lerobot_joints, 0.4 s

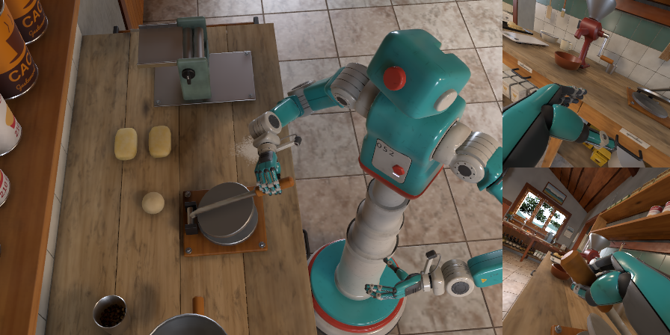R joints -12 37 22 130 99 -44 -22, 304 -149 147, 39 71 -58, 67 21 71, 5, tips 10 21 82, 14 37 83, 4 35 82, -8 38 80, -18 44 72. L joints 8 77 -43 119 30 14 108, 294 124 74, 6 -97 -25, -100 -7 2, 63, tips 10 8 81, 14 -69 82, 3 -70 83, -8 -70 80, -19 -69 68. Torso joints 406. Camera 811 231 1221, -40 -36 -84, -65 76 -2
{"right_j1.pos": -11.8, "right_j2.pos": 36.5, "right_j3.pos": 21.7, "right_j4.pos": 129.6, "right_j5.pos": 99.2, "right_j6.pos": -44.4, "right_j7.pos": -22.1, "right_grip.pos": 8, "right_thumb_x.pos": 10.3, "right_thumb_y.pos": 20.9, "right_thumb_z.pos": 81.6, "right_index_x.pos": 14.0, "right_index_y.pos": 36.7, "right_index_z.pos": 82.8, "right_middle_x.pos": 3.8, "right_middle_y.pos": 35.0, "right_middle_z.pos": 81.9, "right_ring_x.pos": -8.0, "right_ring_y.pos": 38.3, "right_ring_z.pos": 80.5, "right_little_x.pos": -17.9, "right_little_y.pos": 43.8, "right_little_z.pos": 71.9, "left_j1.pos": 8.1, "left_j2.pos": 77.4, "left_j3.pos": -42.6, "left_j4.pos": 119.3, "left_j5.pos": 30.0, "left_j6.pos": 13.9, "left_j7.pos": 107.5, "left_grip.pos": 100, "left_thumb_x.pos": 9.9, "left_thumb_y.pos": 7.6, "left_thumb_z.pos": 81.4, "left_index_x.pos": 13.9, "left_index_y.pos": -69.4, "left_index_z.pos": 82.1, "left_middle_x.pos": 2.6, "left_middle_y.pos": -69.7, "left_middle_z.pos": 82.7, "left_ring_x.pos": -8.3, "left_ring_y.pos": -70.2, "left_ring_z.pos": 80.2, "left_little_x.pos": -18.6, "left_little_y.pos": -68.6, "left_little_z.pos": 67.6, "t1.pos": 406.2}

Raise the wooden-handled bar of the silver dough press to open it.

{"right_j1.pos": -1.7, "right_j2.pos": 45.3, "right_j3.pos": 23.2, "right_j4.pos": 123.9, "right_j5.pos": 99.6, "right_j6.pos": -40.9, "right_j7.pos": 3.8, "right_grip.pos": 0, "right_thumb_x.pos": 13.9, "right_thumb_y.pos": 50.5, "right_thumb_z.pos": 65.1, "right_index_x.pos": 12.3, "right_index_y.pos": 17.4, "right_index_z.pos": 73.0, "right_middle_x.pos": 2.7, "right_middle_y.pos": 30.2, "right_middle_z.pos": 78.9, "right_ring_x.pos": -7.6, "right_ring_y.pos": 33.2, "right_ring_z.pos": 78.6, "right_little_x.pos": -18.0, "right_little_y.pos": 41.1, "right_little_z.pos": 71.3, "left_j1.pos": 8.0, "left_j2.pos": 77.4, "left_j3.pos": -42.6, "left_j4.pos": 119.3, "left_j5.pos": 30.0, "left_j6.pos": 13.9, "left_j7.pos": 107.4, "left_grip.pos": 100, "left_thumb_x.pos": 9.9, "left_thumb_y.pos": 7.6, "left_thumb_z.pos": 81.4, "left_index_x.pos": 13.9, "left_index_y.pos": -69.4, "left_index_z.pos": 82.1, "left_middle_x.pos": 2.6, "left_middle_y.pos": -69.7, "left_middle_z.pos": 82.7, "left_ring_x.pos": -8.3, "left_ring_y.pos": -70.2, "left_ring_z.pos": 80.2, "left_little_x.pos": -18.6, "left_little_y.pos": -68.6, "left_little_z.pos": 67.6, "t1.pos": 406.3}
